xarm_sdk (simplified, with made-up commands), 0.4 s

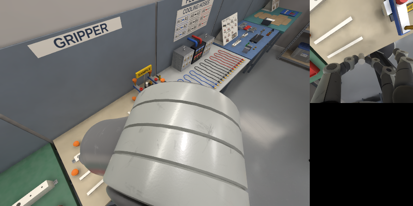R 93 385 1012, 0 0 -100, 35 -94 0, 14, tips 0 -20 176, 30 98 175, 0 18 178, -30 99 174. Base. Camera 12 169 1725, 59 10 -80, 17 -99 0
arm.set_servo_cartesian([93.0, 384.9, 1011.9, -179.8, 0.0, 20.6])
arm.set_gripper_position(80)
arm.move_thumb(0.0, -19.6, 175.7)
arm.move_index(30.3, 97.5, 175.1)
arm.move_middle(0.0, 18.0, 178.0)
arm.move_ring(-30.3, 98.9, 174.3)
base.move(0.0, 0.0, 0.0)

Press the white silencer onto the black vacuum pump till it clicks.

arm.set_servo_cartesian([194.7, 355.5, 1042.8, -180.8, -0.2, 8.0])
arm.set_gripper_position(0)
arm.move_thumb(0.0, -10.2, 172.1)
arm.move_index(30.3, 94.1, 175.9)
arm.move_middle(0.0, 2.1, 172.0)
arm.move_ring(-30.3, 94.6, 176.2)
